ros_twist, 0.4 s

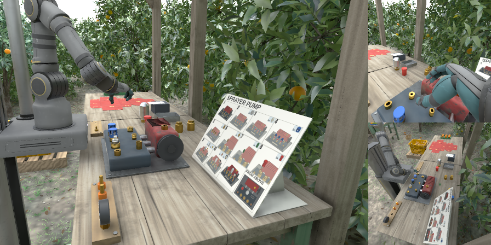R 308 -42 232, -2 65 -76, 95 24 18, 48, tips 13 9 105, 20 69 105, 6 70 105. Base. Camera 204 -1040 412, 35 90 -27, 94 -35 3

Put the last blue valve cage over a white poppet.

twist: {linear: {x: 0.184, y: 0.067, z: 0.140}, angular: {x: -0.08, y: -0.04, z: -0.47}}
gripper: {position: 0.048}
thumb: {thumb_x: 0.000, thumb_y: 0.000, thumb_z: 0.000}
index: {index_x: 0.000, index_y: 0.000, index_z: 0.000}
middle: {middle_x: 0.000, middle_y: 0.000, middle_z: 0.000}
cmd_vel: {linear: {x: 0.000, y: 0.000}, angular: {z: 0.000}}
